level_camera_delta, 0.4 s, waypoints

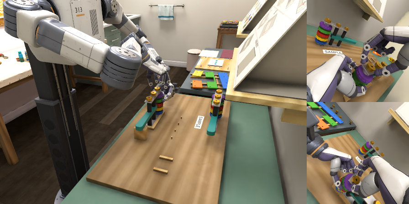R 16 406 921, 0 100 0, 100 0 -4, 29, tips 15 25 124, 24 69 125, 7 69 125, -10 40 66, -22 39 59. L 19 464 924, -54 34 -77, -82 0 57, 32, tips 15 -14 124, 15 -77 125, 6 -45 63, -10 -43 56, -22 -42 51. Base. Camera 567, 0 46 89, 100 1 0

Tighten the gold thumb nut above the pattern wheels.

R500500500500500500491t500504501i500495500m500495500r500500500l500500500 L500500500501500499485t500485498i501514498m500500500r500500500l501501501 B500500500
